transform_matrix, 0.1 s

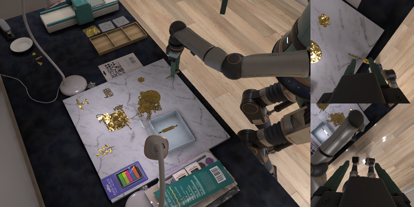R 408 44 1121, 0 0 -100, 0 -100 0, 80. L 562 84 779, 1 0 -100, -15 -99 0, 40. Camera 411 968 1708, 16 -58 -80, -97 -26 -1
right matrix: 1.000 0.000 0.000 0.408 0.000 -1.000 0.001 0.044 0.000 -0.001 -1.000 1.121; gripper: 0.080
left matrix: 0.989 -0.147 0.006 0.562 -0.147 -0.989 -0.002 0.084 0.006 0.001 -1.000 0.779; gripper: 0.040

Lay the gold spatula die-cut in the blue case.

left matrix: 0.974 0.225 0.000 0.558 0.225 -0.974 -0.005 0.078 -0.001 0.005 -1.000 0.779; gripper: 0.031
